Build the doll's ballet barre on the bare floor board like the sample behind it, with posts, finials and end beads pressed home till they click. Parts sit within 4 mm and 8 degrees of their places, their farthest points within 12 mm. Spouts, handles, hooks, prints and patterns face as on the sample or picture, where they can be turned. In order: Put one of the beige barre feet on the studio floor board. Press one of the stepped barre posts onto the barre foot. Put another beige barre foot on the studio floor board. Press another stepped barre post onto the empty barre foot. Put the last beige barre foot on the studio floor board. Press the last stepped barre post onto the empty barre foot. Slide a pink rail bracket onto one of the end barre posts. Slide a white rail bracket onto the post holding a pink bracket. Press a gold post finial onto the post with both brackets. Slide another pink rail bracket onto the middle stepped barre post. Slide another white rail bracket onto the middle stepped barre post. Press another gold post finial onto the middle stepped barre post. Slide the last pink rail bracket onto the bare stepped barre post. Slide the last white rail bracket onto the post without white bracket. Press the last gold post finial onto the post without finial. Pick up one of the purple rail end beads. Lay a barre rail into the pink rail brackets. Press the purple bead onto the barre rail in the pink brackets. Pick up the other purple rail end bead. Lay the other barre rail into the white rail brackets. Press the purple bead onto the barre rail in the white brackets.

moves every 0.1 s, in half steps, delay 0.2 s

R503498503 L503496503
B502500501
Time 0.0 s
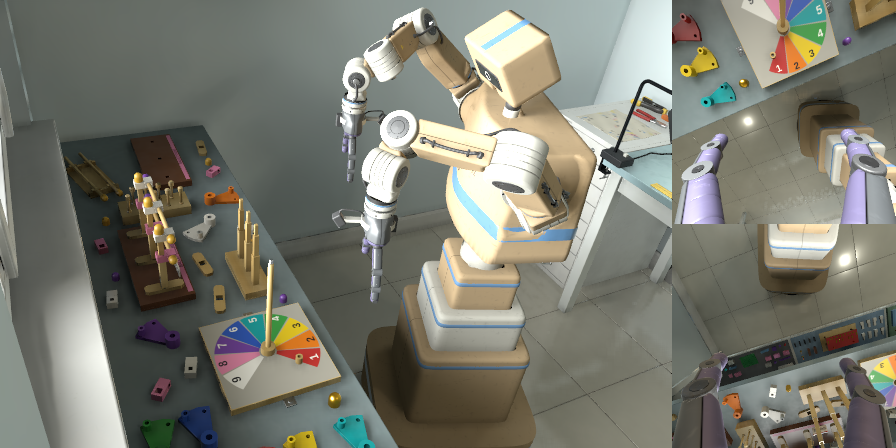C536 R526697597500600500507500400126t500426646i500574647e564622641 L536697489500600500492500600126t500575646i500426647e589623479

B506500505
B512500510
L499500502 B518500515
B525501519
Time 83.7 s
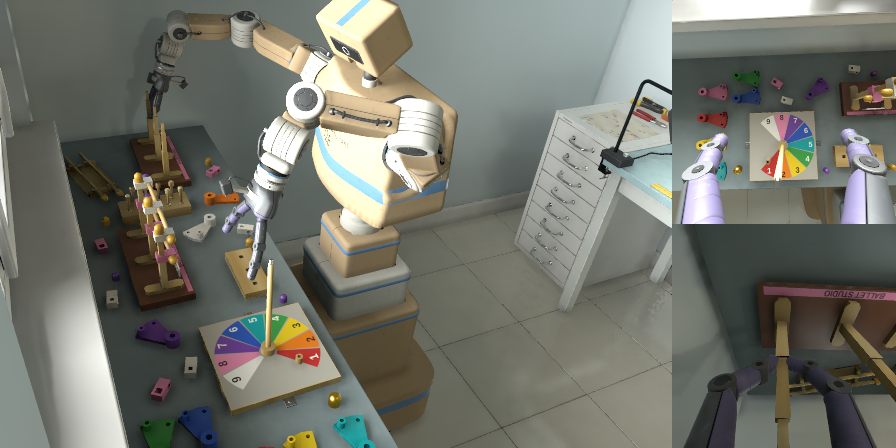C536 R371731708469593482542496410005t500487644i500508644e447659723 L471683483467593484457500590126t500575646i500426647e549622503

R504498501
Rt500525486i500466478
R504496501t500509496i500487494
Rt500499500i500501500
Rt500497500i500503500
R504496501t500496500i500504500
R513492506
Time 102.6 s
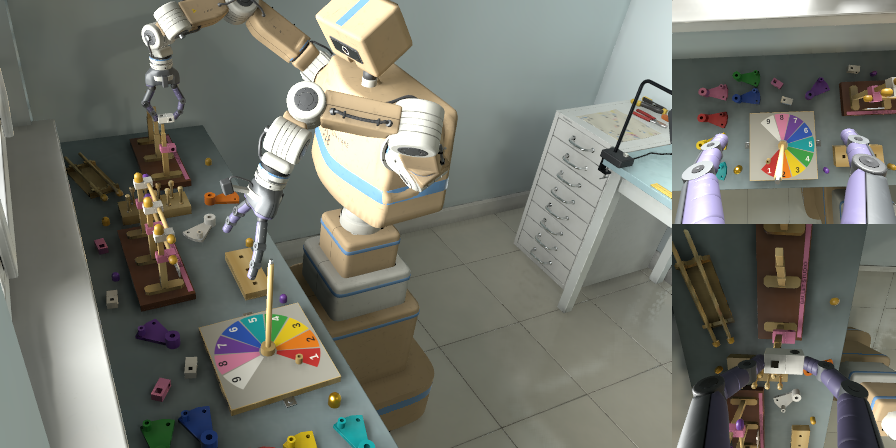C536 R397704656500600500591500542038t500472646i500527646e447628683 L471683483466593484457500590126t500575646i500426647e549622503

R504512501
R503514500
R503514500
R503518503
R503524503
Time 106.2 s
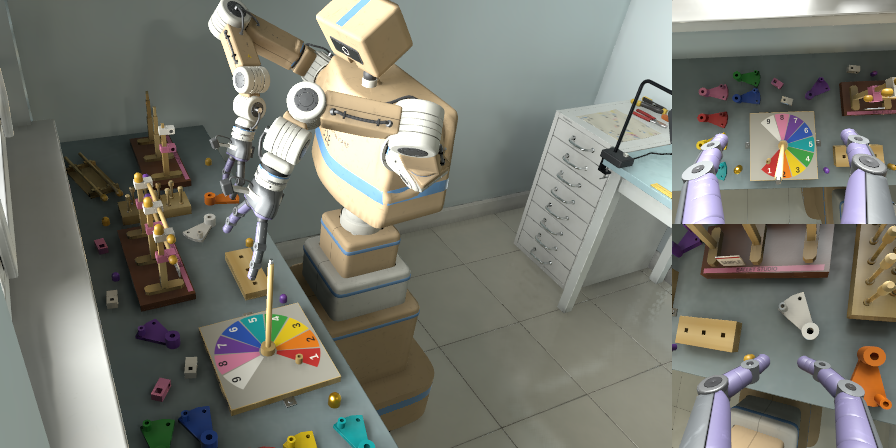C536 R453734603480589460438521576031t500476646i500523647e443639663 L471683483466593484457500590126t500575646i500426647e549622503

R550540458497458529500
R527534473499474517500
R513530484498486509500
R504516495
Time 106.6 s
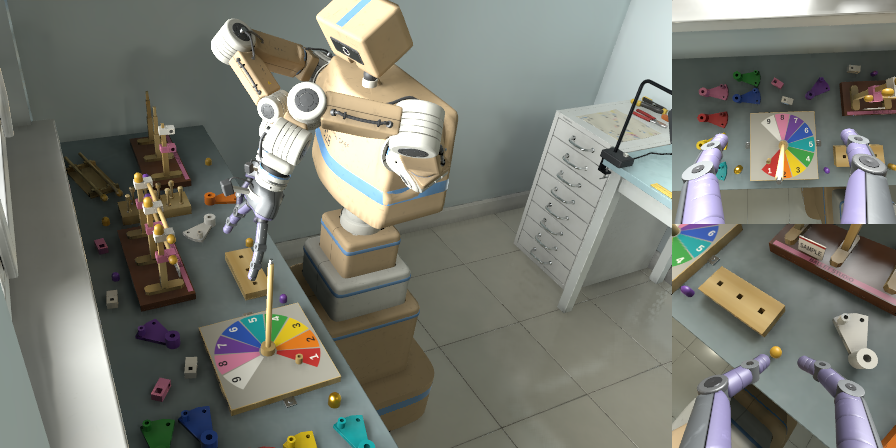C536 R466743591476584451411502546031t500476646i500523647e449646643 L472683483466593484457500590126t500575646i500426647e549622503

R501504498499500502500
R502498501
hold
hold
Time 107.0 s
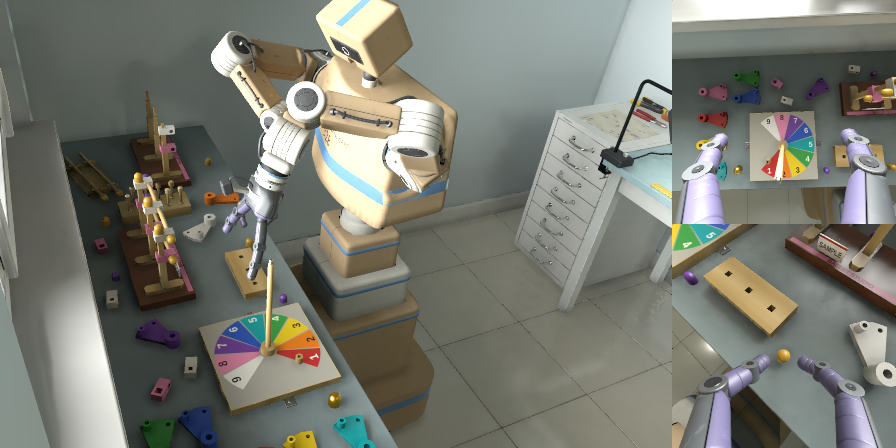C536 R466747589476583449410500543031t500476646i500523647e449649642 L471683483466593484457500590126t500575646i500426647e549622503

hold
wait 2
R500496503
R499496504
hold
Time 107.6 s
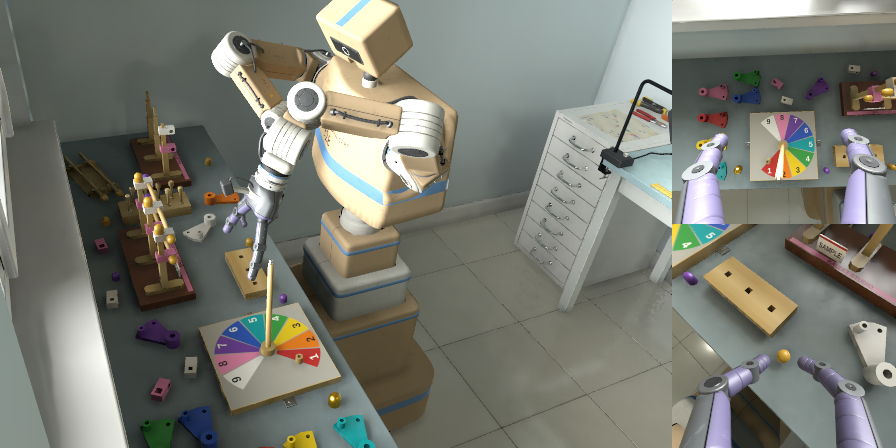C536 R466747590476583449410500544031t500476646i500523647e449649642 L471683483466593484457500590126t500575646i500426647e549622503

hold
hold
R500514497
R498530493
R498536493
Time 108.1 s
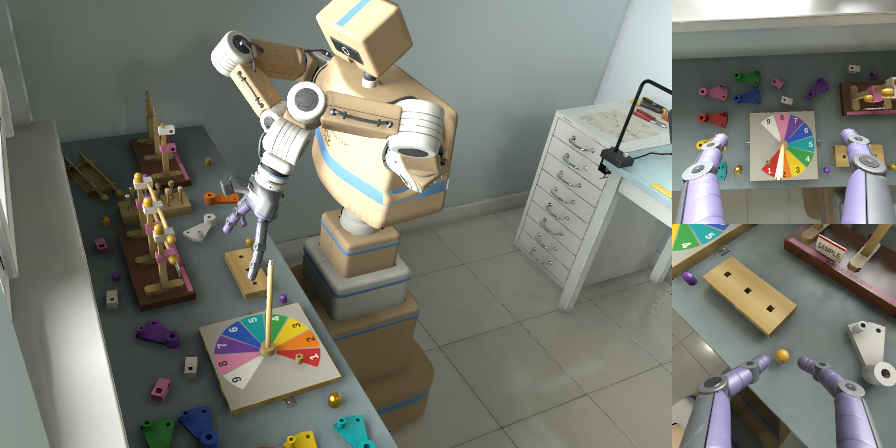C536 R466746590476583449410500544031t500476646i500523647e448648642 L471683483466593484457500590126t500575646i500426647e549622503

R498534493500500500500
R497528495
R498518496t500505500i500495500
R500508500
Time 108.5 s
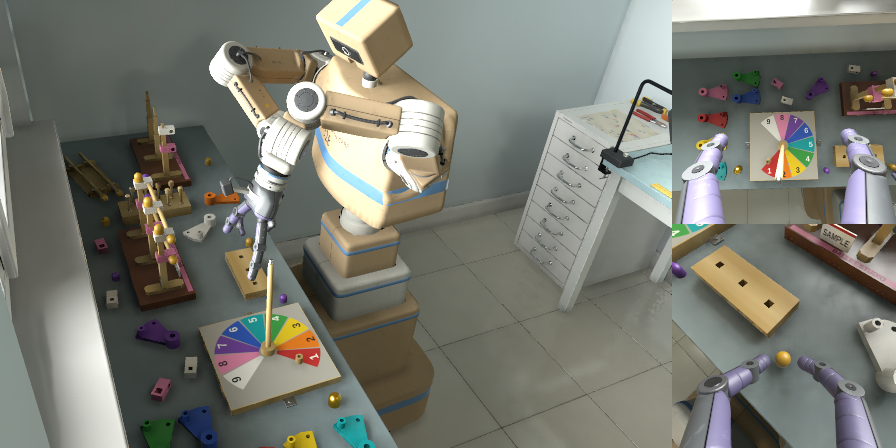C536 R465755588476583450410500544031t500476646i500523647e447657641 L471683483466593484457500590126t500575646i500426647e549622503

Rt500505500i500495500
Ri500498500
Rt500508497i500489496
Rt500503500i500497500
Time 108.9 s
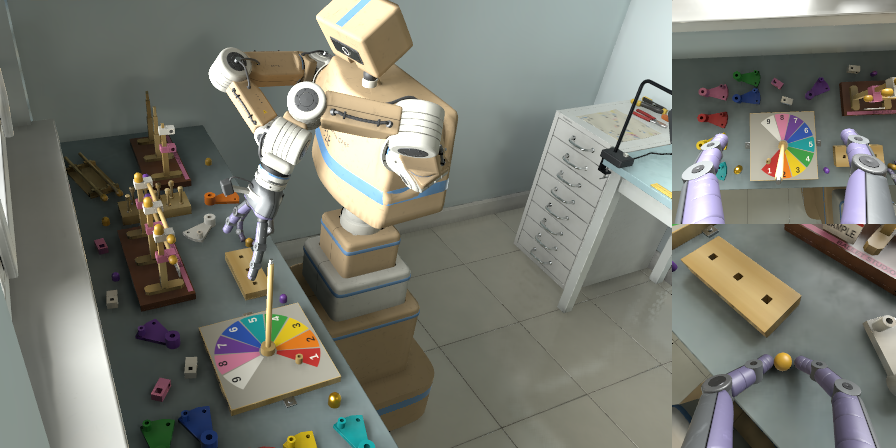C536 R465757587476583450410500544022t500480646i500519647e446659641 L471683483466593484457500590126t500575646i500426647e549622503

Rt500507497i500489496
Rt500513495i500480492
Rt500517493i500475488
Rt500515494i500478490
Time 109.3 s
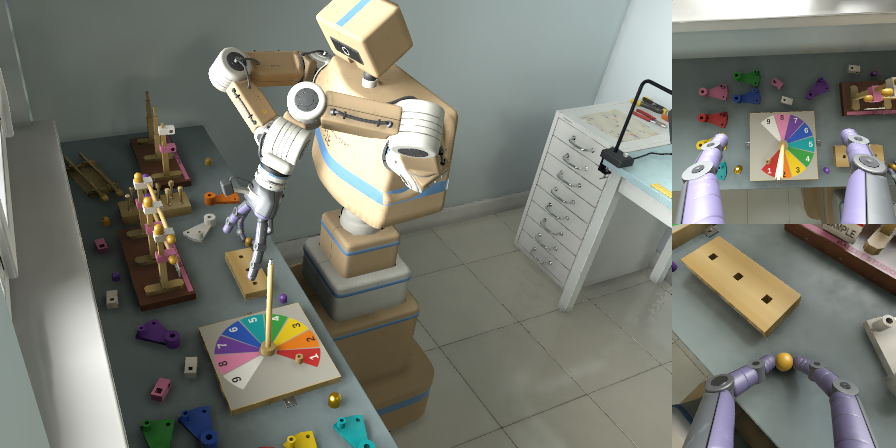C536 R465757587476583450410500544017t500483646i500517646e446659641 L471683483466593484457500590126t500575646i500426647e549622503

Ri500479491
Rt500513495i500481492
Rt500512495i500482492
Rt500511496i500483493
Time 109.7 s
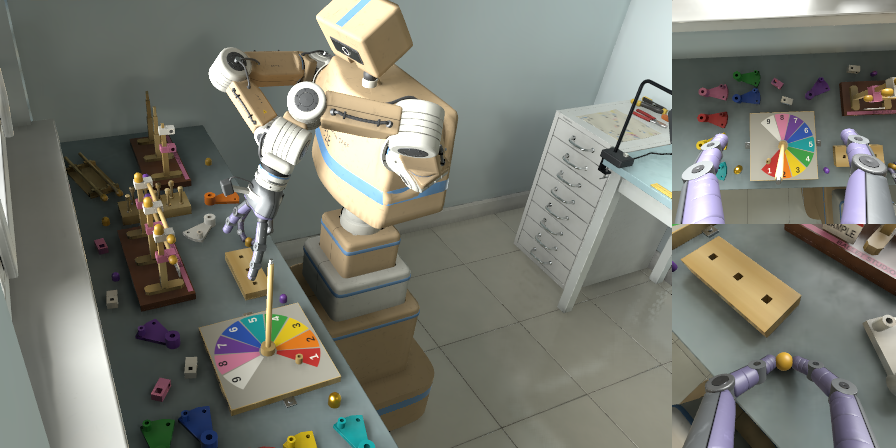C536 R465757587476583450410500544015t500484645i500515646e446659641 L471683483466593484457500590126t500575646i500426647e549622503

R502494501
R502482501i500484494
R499468504t500511496
R486452517501508498500t500510496i500485494e503452515
R471440533504518495500e502436530
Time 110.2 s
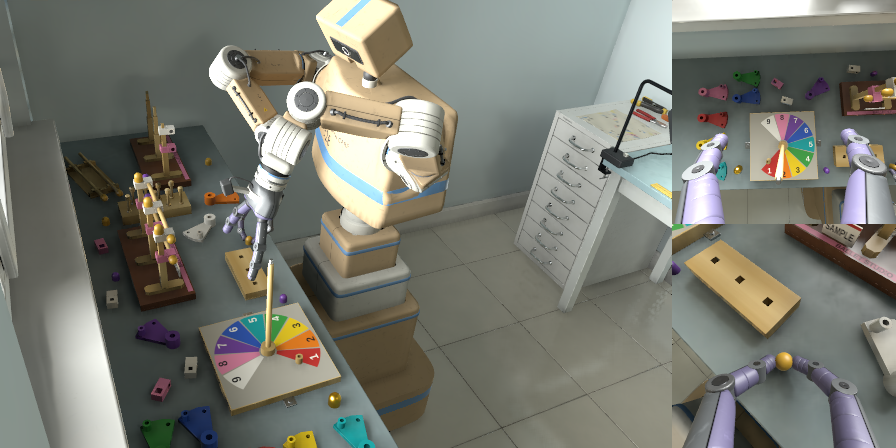C536 R465755587476583450410500544015t500484646i500515646e447658641 L471683483466593484457500590126t500575646i500426647e549622503

R450432549508530494500i500486495e498426550
R434432565509540492500t500509497e495428566
R427434574509546492500e496434574
R424438575508548494500e498444576
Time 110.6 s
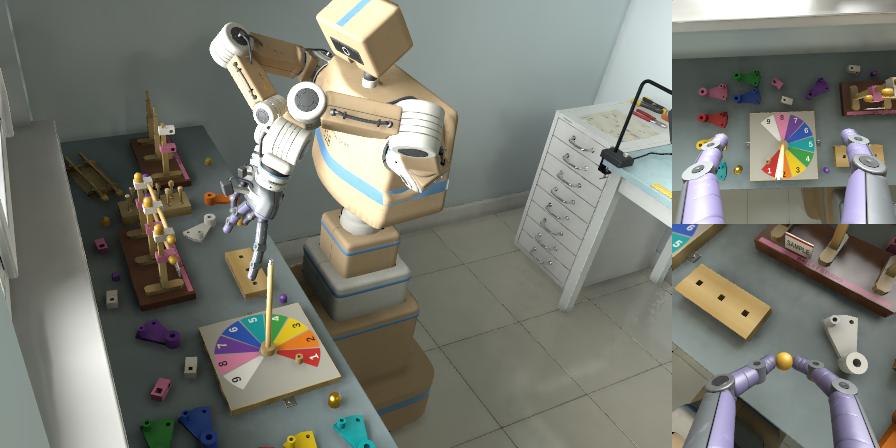C536 R457742595471586457418502558015t500484645i500516646e447645647 L471683483466593484457500590126t500575646i500426647e549622503

R424442575507548495500i500487495e502452574
R424444575505550497500t500508497i500488496
R424442575506550499500i500489496
R423442576506548499500t500507497
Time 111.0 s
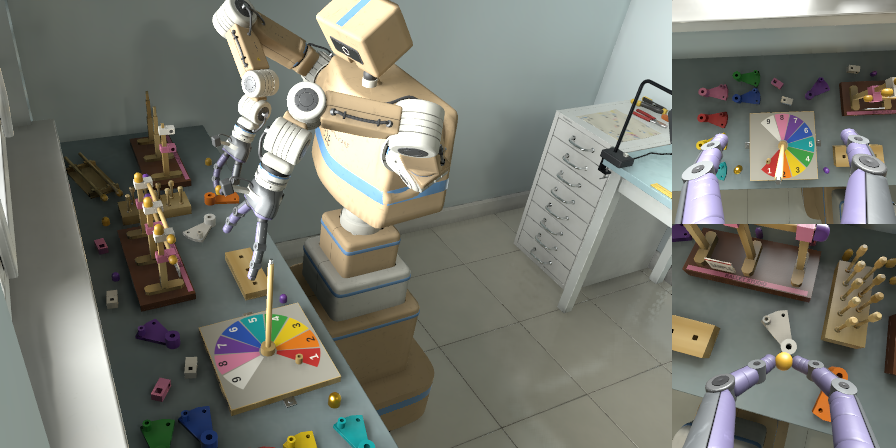C536 R438728613462589474447502585016t500483646i500516646e447630668 L471683483466593484457500590126t500575646i500426647e549622503

R421442578504548501500i500490496
R421442578503550505500
R423442576504550508500e517478530
R423442576504550508500t500508497i500488495e517480524
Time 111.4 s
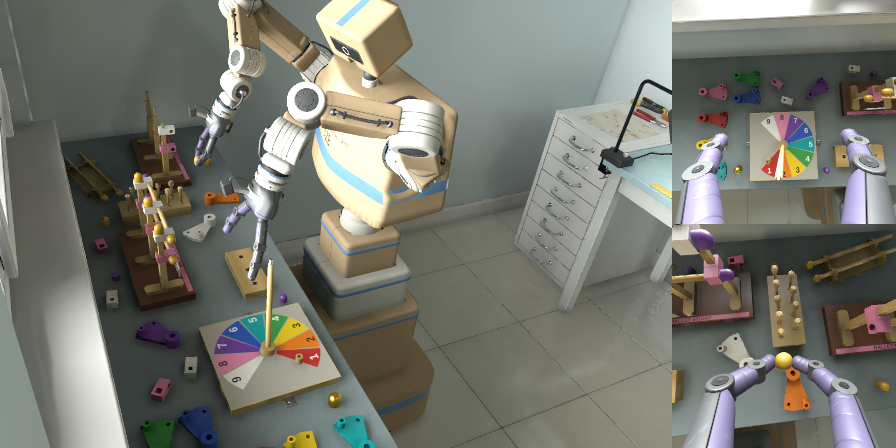C536 R421716630456589491480500598016t500483646i500516646e449625681 L471683483466593484457500590126t500575646i500426647e549622503

R423444576502548510500t500509497i500487495e512488517
R425448573501546511500i500486495
R431458565500542513500t500510496
R445474555500534513500
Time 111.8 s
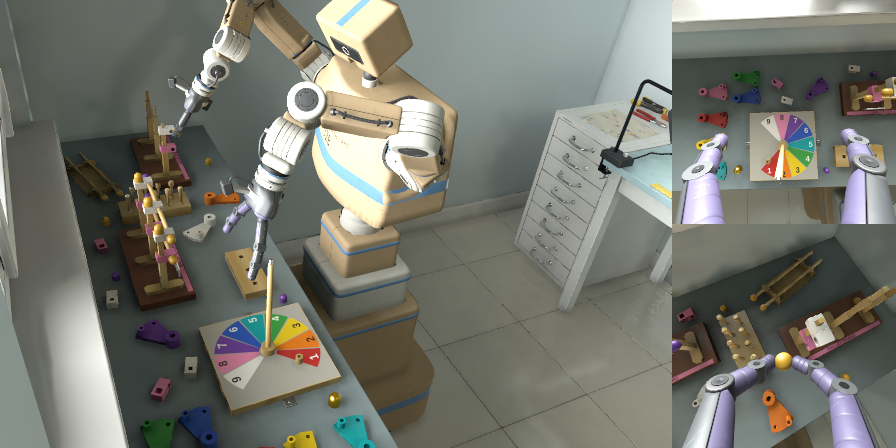C536 R404705646451586509516499599016t500483646i500516646e452621687 L471683483466593484457500590126t500575646i500426647e549622503

R464494538502522510500
R480508522502514507500t500509497
R492508509
hold
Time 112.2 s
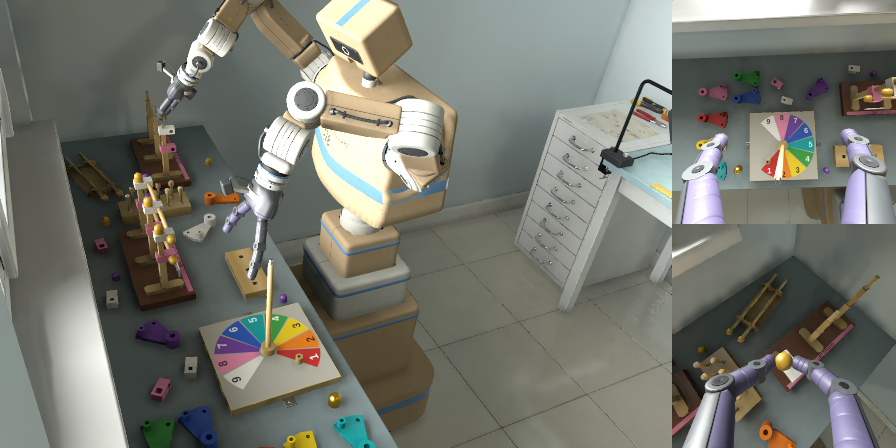C536 R396702655448584519533500594016t500484645i500516646e452622687 L471683483466593484457500590126t500575646i500426647e549622503

hold
Rt500508497i500488495
Ri500488496
Ri500489496
hold
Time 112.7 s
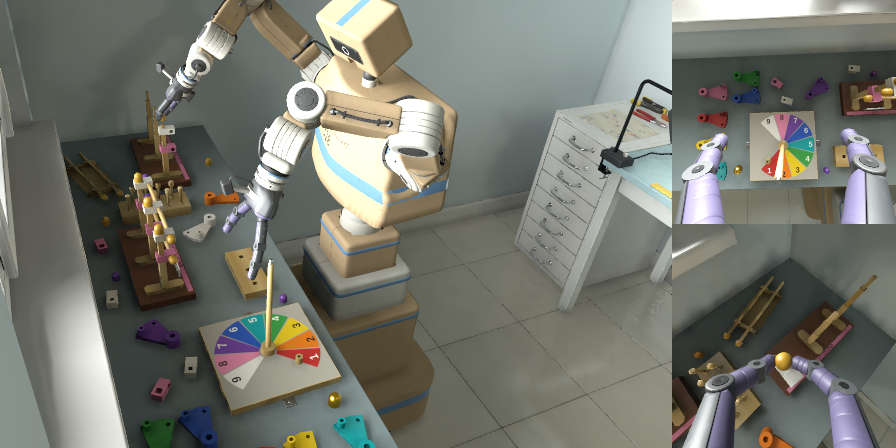C536 R395703655448583520535500594016t500483646i500516646e451623686 L471683483466593484457500590126t500575646i500426647e549622503

R503498500
Rt500507497
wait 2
R503504503
R503508503498500499500t500509497i500487495
R503506503
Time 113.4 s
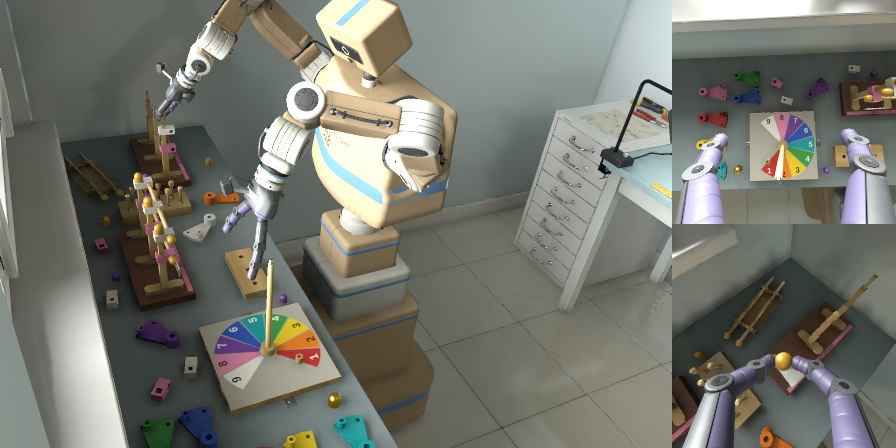C536 R395703655447583520535500594016t500483645i500516646e451623686 L471683483466593484457500590126t500575646i500426647e549622503

R502502501i500486495
hold
hold
Ri500488495
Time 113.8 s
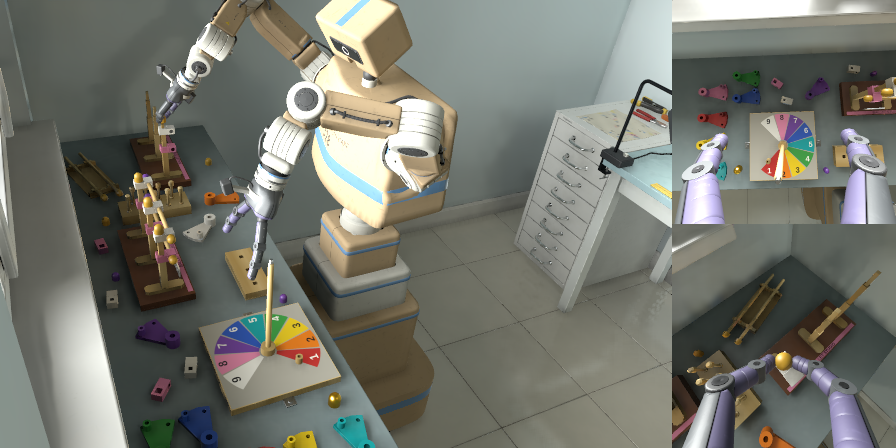C536 R395705655448583519535500594016t500483646i500516646e450624686 L471683483466593484457500590126t500575646i500426647e549622503

hold
Rt500508497i500489496
R502502504
R502508504502500501500
R502510501
R502510501
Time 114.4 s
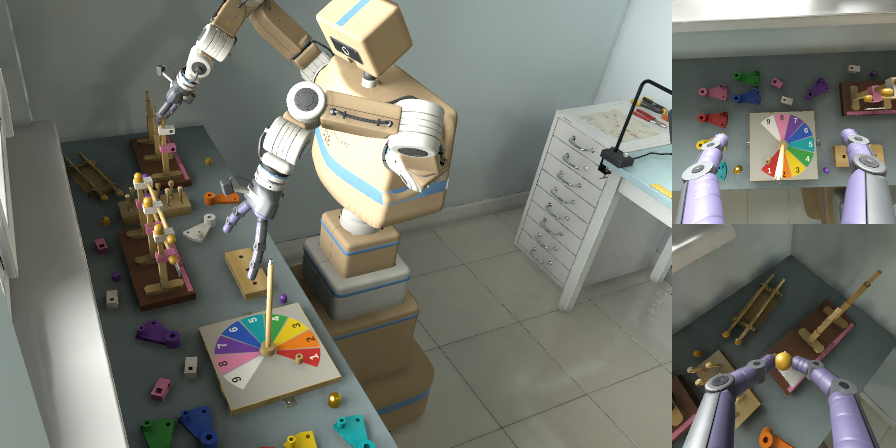C536 R395706655448583519535500594016t500483646i500516646e450624686 L471683483466593484457500590126t500575646i500426647e549622503

R502510501
R503512503
hold
hold
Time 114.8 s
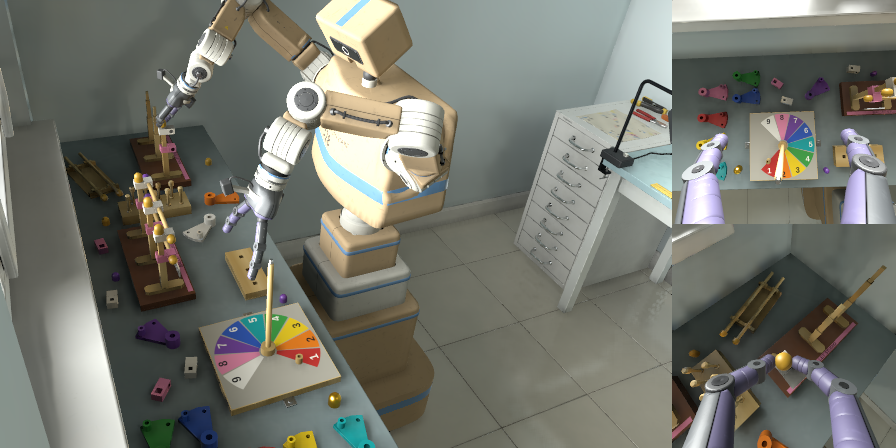C536 R395708655448583520535500594016t500483646i500516646e449625685 L471683483466593484457500590126t500575646i500426647e549622503

hold
Rt500504499i500494498
Rt500499500i500499500
Rt500498500i500502500
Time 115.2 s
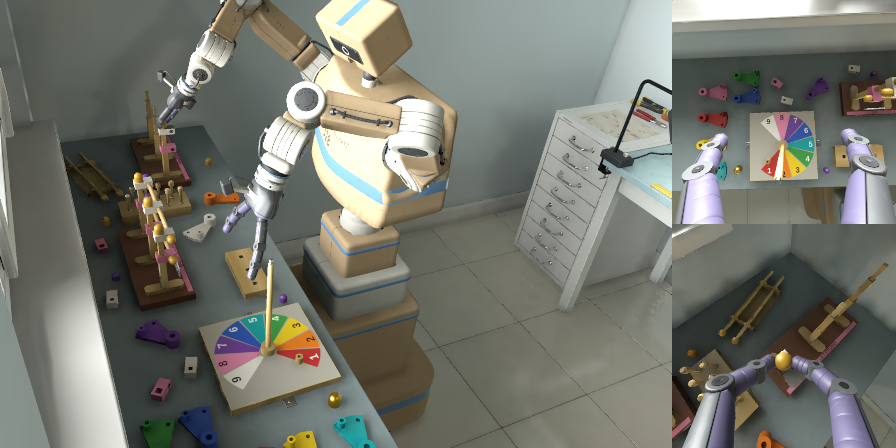C536 R395709655448583520535500594016t500483646i500516646e449626685 L471683483466593484457500590126t500575646i500426647e549622503

Rt500496500i500504500
R502498501t500496500i500505500
hold
Ri500503500
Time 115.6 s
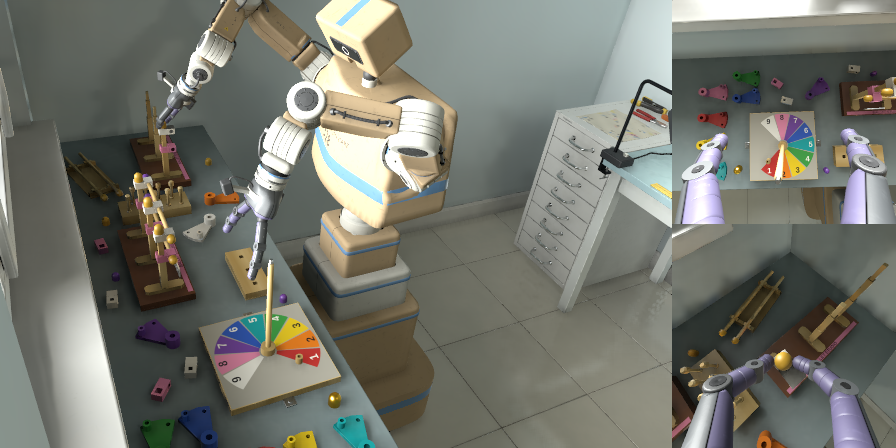C536 R395709655448583520535500594022t500480646i500518646e449626685 L471683483466593484457500590126t500575646i500426647e549622503

Rt500499500i500502500
hold
R502496501
R500492503
R501486506
R502480507
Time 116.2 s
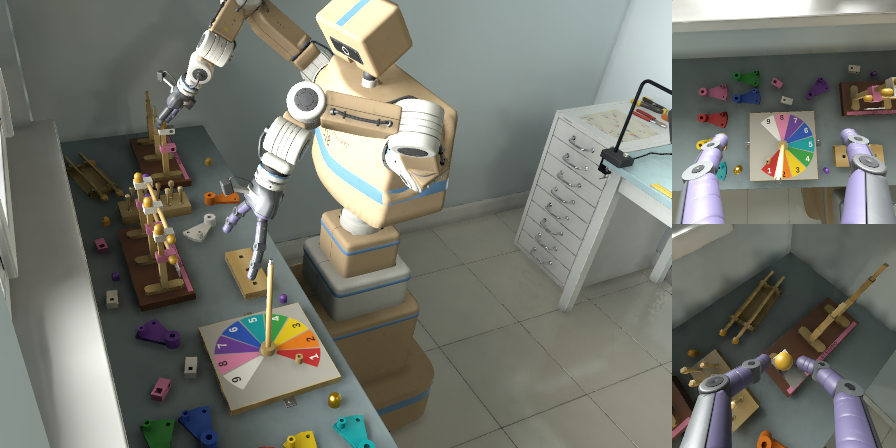C536 R395709655448583520535500594029t500477646i500522647e449626685 L471683483466593484457500590126t500575646i500426647e549622503

R502474504
R502476501t500505500i500495500
R502482501
R502488501t500505500i500495500
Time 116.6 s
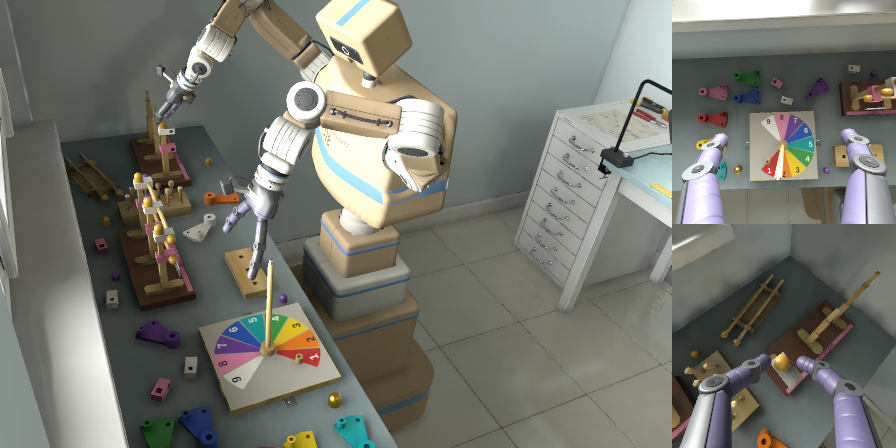C536 R395704656448583520535500594027t500478646i500522647e450624687 L471683483466593484457500590126t500575646i500426647e549622503

Rt500505500i500495500
R502498501t500505500i500495500
Rt500505500i500495500
R503500503t500505500i500495500
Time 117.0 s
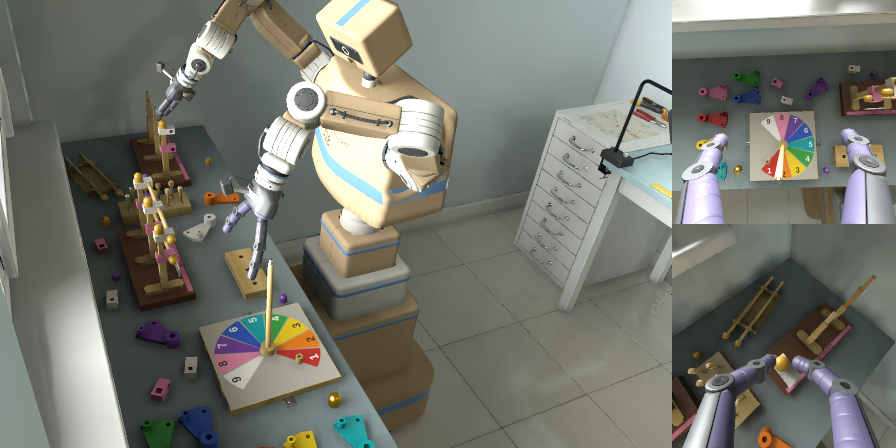C536 R395703656448583520535500594016t500484646i500517647e451623687 L471683483466593484457500590126t500575646i500426647e549622503

R503500503t500505500i500495500
R502502501t500505500i500495500
R502502501t500505500i500495500
R502504501t500505500i500495500
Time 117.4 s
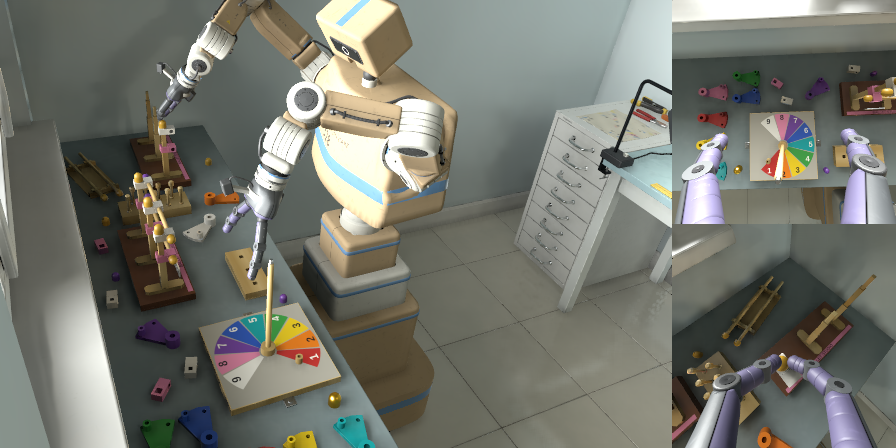C536 R395704656448583520535500594003t500491646i500510647e451624687 L471683483466593484457500590126t500575646i500426647e549622503

R502510501t500503499i500495498
R500514503t500514493i500479489
R500514503t500510495i500484492
R499518504t500506497i500490496
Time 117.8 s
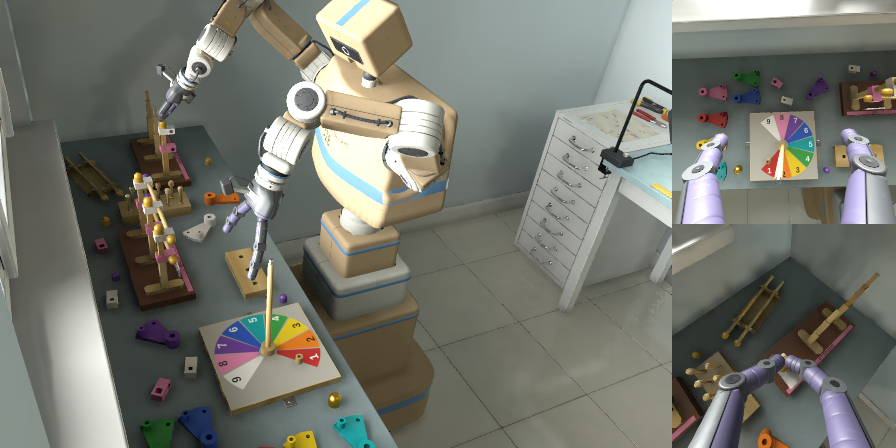C536 R395705656447583520535500594000t500493646i500508647e450624687 L471683483466593484457500590126t500575646i500426647e549622503

R499520504
R499520504
hold
hold
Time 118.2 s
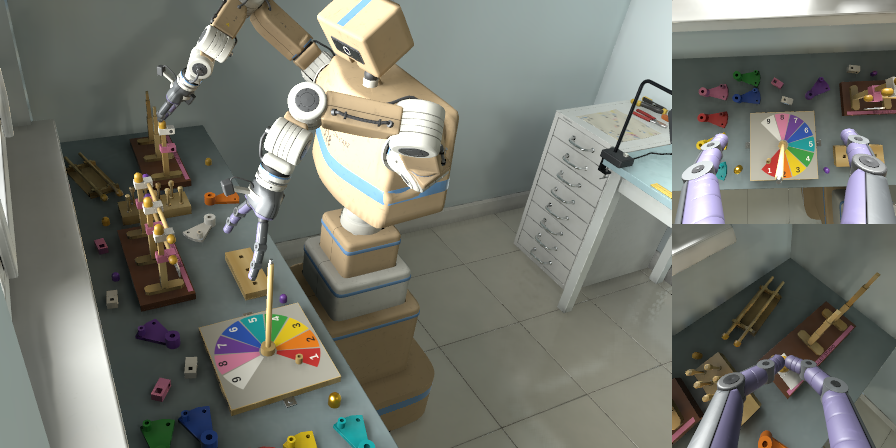C536 R395705656446582520535500594000t500493646i500508646e449625686 L472683483466593484457500590126t500575646i500426647e549622503

R502508504e501498496 L499484504
R505496504 L499470502
R505494504 L500454503
R505492504t500506498 L502446504
R506488502t500501499i500496498 L503452503
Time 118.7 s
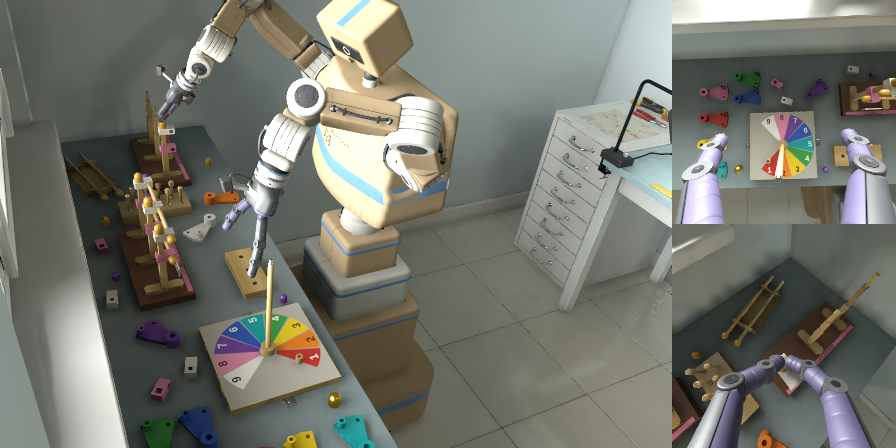C536 R395705656447583520535499594000t500493646i500508647e450624686 L471681483467593484457500590126t500575646i500426647e548621504

R502480501t500494500i500505500 L502466501
R496474499t500488500i500511500 L502482501
R491468495i500511500
R485458493
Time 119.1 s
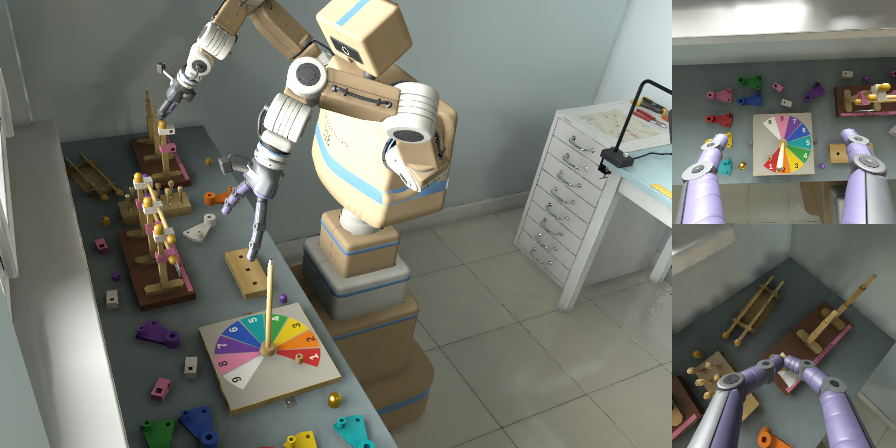C536 R395703656448583520535500594000t500492646i500507646e451623686 L471671483466593484457500590126t500575646i500426647e547617509

R484450492
R485456493
R488468496
R496484499
